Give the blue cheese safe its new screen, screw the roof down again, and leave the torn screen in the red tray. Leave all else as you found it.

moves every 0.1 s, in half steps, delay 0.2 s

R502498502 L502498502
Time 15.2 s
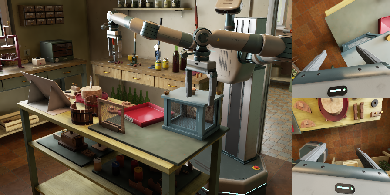C519 R446594751500600500447500585128e506544693 L554606543500600500447500585128e638552545

hold
R504500502500498498500
R508500503500494498500
R516502503498490496500
R524502504498486494500e502492500
R530502504497480490500e506486500
R538504503497476488500e504484502
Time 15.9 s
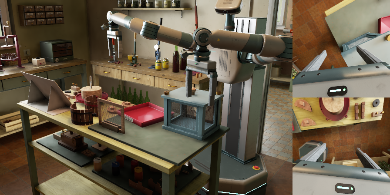C519 R448594751502600500444501583128e506543693 L554606543500600500447500585128e638552545

R546504502495472486500e506484500
R552504502493466483500e508482499
R558504501492462481500e508482499
R566504499490456479500e510478499
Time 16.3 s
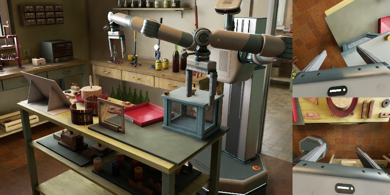C519 R454595751508600498434507574128e507540693 L554606542500600500447500585128e638552545

R572502498486452477500e512476499
R578500496484448477500e514472499
R584500495480444476500e516470499
R590496493478440474500e518468499
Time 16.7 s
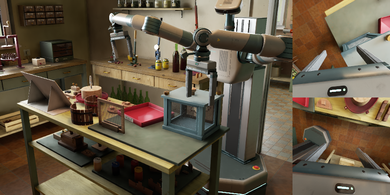C519 R465596751521598496419520555128e510536693 L554606542500600500447500585128e638552545

R594492493474438470500e518468499
R596488492470434470500e518468499
R598486492465432469500e518466501
R600482492463430469500
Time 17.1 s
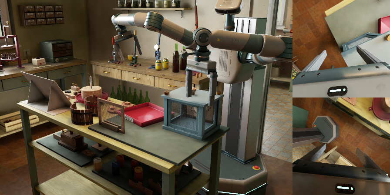C519 R479595749537593493410538521128e513530693 L554606543500600500447500585128e638552545

R602478492459430467500
R602472492455430467500
R600466494451430466500
R598462496447430466500e526466500
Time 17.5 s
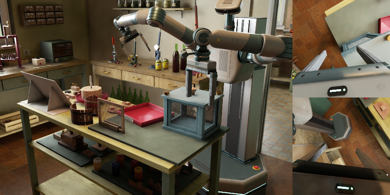C519 R496593747556583493419553476128e517523692 L554606542500600500447500585128e638552545

R594458499445430464500e526470498
R591456503443432464500e526472498
R587454505443436462500e526470500
R581450508441438463500e526470500
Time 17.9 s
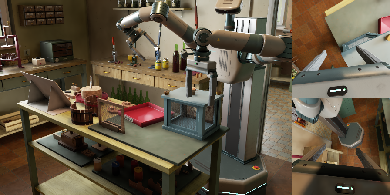C519 R512587746573568497448552432128e522517692 L554606543500600500447500585128e638552545

R575448510441442463500e526470500
R569448513441446463500e526472500
R563448515443448462500e526474502
R555450516445452462500e526476500
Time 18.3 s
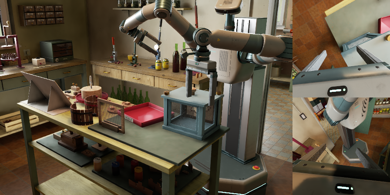C519 R525579747585552505487531406128e527511693 L554606542500600500447500585128e638552545

R550450518447456462500e524478500
R544452519451460464500e522478500
R538454519455464465500e520480500
R531456518457468467500e520482500
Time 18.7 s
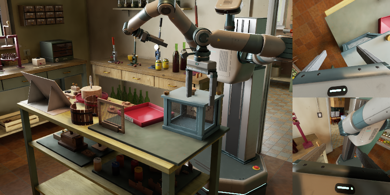C519 R534570749592536516517499401128e532506693 L554606542500600500447500585128e638552545

R526460518461472469500e518486501
R521464516466476471500e516488501
R517468517470480474500e512490501
R515474515474482478500e510492499
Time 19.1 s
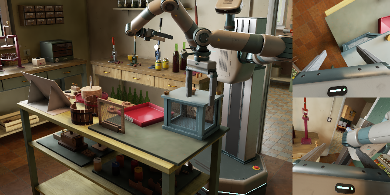C519 R539563752594524526532472410128e536503693 L554606542500600500447500585128e638552545

R511478513478486482500e508494499
R509482509483488485500
R507486508489492489500
R504492506493494492500
